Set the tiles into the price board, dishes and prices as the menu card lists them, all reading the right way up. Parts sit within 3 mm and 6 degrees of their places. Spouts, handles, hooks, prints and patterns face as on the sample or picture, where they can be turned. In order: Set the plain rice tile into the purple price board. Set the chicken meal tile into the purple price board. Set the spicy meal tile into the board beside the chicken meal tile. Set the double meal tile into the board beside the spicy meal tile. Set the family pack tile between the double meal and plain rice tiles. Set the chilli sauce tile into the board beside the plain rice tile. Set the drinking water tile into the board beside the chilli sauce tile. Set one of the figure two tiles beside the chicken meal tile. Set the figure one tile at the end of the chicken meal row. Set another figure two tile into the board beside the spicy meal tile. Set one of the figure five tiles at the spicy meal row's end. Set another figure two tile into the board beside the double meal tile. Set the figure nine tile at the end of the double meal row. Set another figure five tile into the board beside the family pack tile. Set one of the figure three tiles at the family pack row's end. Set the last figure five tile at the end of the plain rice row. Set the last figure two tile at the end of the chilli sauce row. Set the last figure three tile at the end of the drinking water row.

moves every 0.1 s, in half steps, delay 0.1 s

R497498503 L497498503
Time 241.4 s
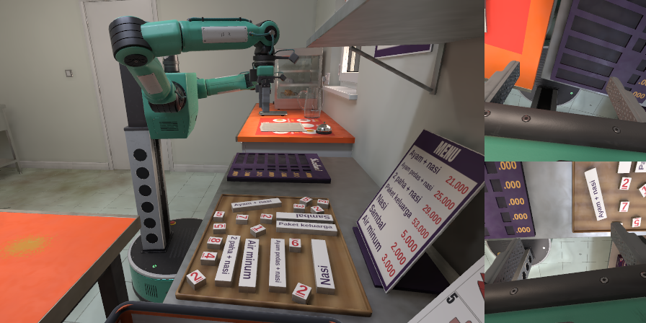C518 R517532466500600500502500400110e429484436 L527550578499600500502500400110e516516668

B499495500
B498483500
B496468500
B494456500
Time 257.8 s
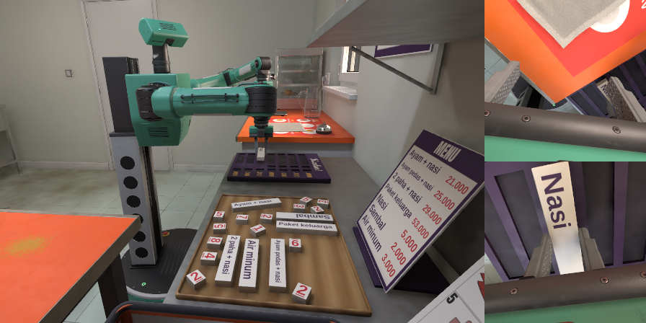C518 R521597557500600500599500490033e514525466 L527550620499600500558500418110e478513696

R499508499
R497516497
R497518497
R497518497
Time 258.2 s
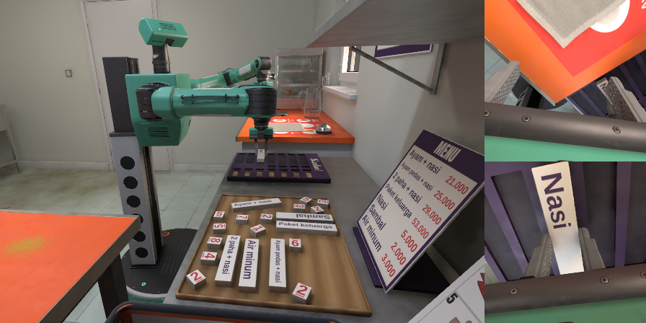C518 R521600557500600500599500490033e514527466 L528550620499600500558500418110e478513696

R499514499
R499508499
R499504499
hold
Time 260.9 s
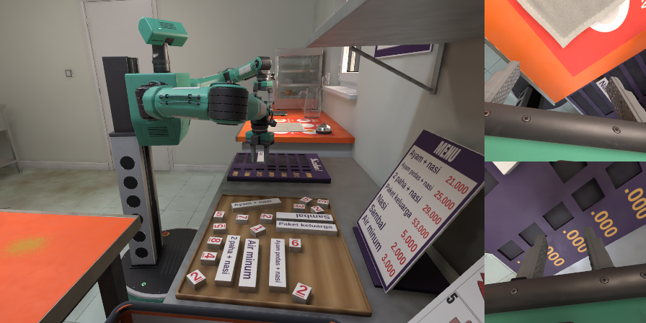C518 R516594507501600501581500441046e482523418 L527550620499600500558500418110e478513696

R486498375499540501500
R485498377500540500500
R485500377500540500500
R486500378500540500500
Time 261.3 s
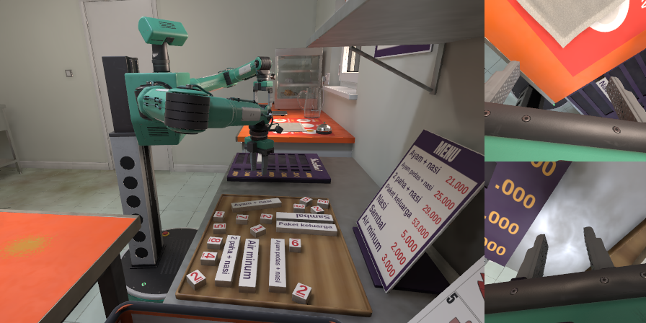C518 R513594479500600501559501419046e456525402 L527550620499600500558500418110e478513696

R488502379497540500500
R486504384497538500500
R486506392500536500500
R488508415500530500500
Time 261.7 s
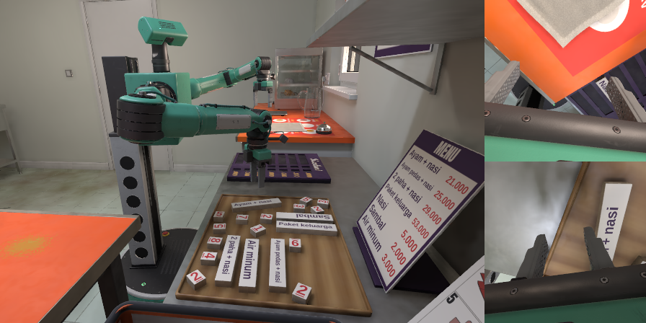C518 R511595453501600501533501406046e435528396 L527550620499600500558500418110e478513696

R492506442497520500500
R498504469497510500500
R500502489
R499500499
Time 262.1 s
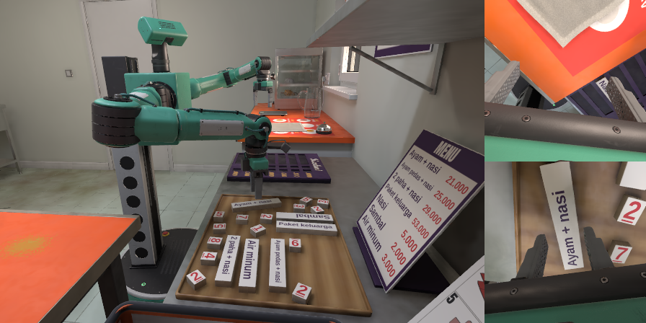C518 R510596442500600500520500402046e430528395 L527550620499600500558501418110e478513696

hold
hold
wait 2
R498498504
R497498506
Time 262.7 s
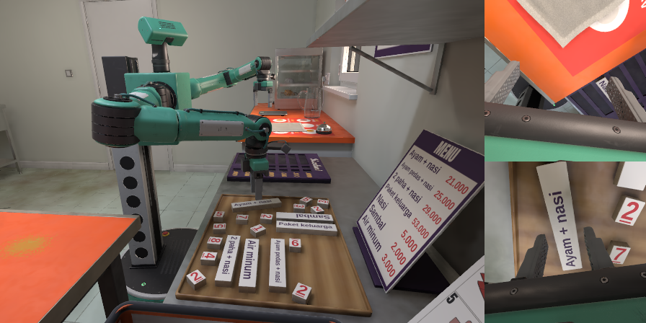C518 R510597442500600500520500402046e430528395 L527550620499600500558501418110e478513696

hold
hold
hold
R500510500
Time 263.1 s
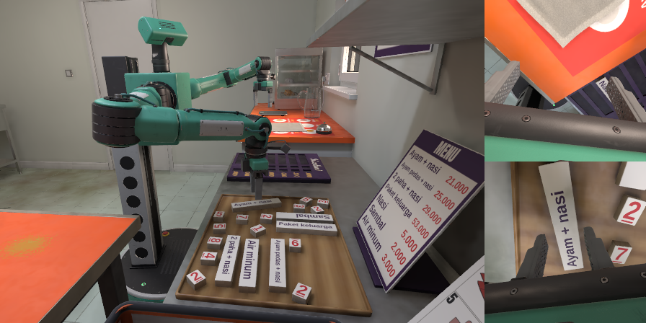C518 R510597442500600500520500402046e430528395 L527550620499600500558501418110e478513696

R500522500
R499528501
R499526501
R499520501
